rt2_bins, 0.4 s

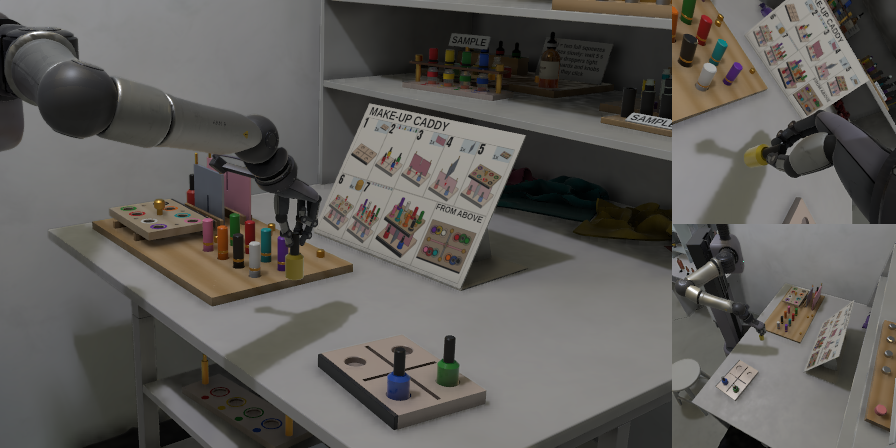R 278 -464 898, 0 1 -100, 97 -23 0, 8, tips 13 28 104, 20 48 105, 6 48 105, -8 36 47. Base. Camera -838 -1145 1327, 84 46 -30, 48 -88 2

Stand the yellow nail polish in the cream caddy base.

0 116 80 125 127 128 70 255 128 128 128 128 128 128 128 128 128 128 128 128 128 128 128
